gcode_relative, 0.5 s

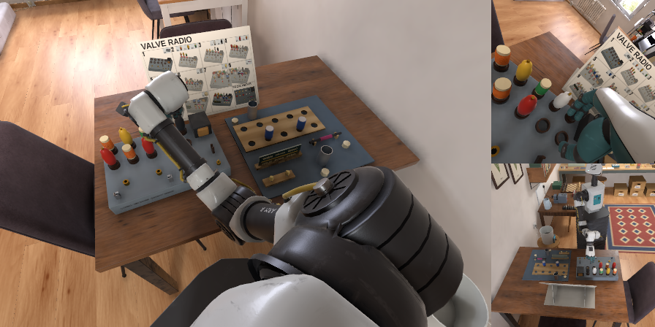R 564 -309 164, -1 0 -100, 92 -39 -1, 43, tips 15 18 124, 24 76 125, 6 76 125, -10 40 66, -22 39 59. Base. Head -49 53. Camera 56 -60 698, 37 -46 -81, -75 -66 2

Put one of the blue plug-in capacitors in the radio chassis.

G91 G1 X-18.8 Y-30.0 Z-3.1 A0.0 B-0.4 C-6.6 S43.3
